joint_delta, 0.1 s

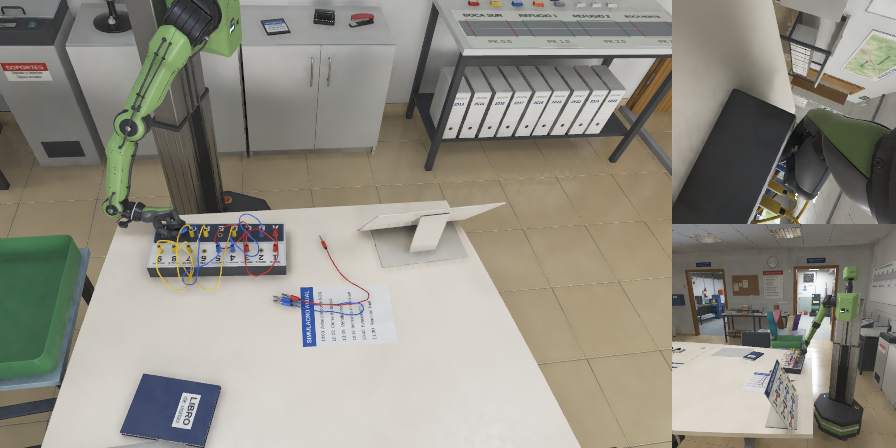R joints -34 29 25 84 -58, 80 -461 66, 83 -47 -31, 47 88 -9, 0, tips 9 42 103, 19 52 105, 7 45 62, -11 44 55. Torso joints 858. Base. Camera 720 -1297 1358, -9 63 -77, 97 25 8

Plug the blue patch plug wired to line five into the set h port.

R510497483500493501t508497500i500504499m500499507r501499505 B500500500
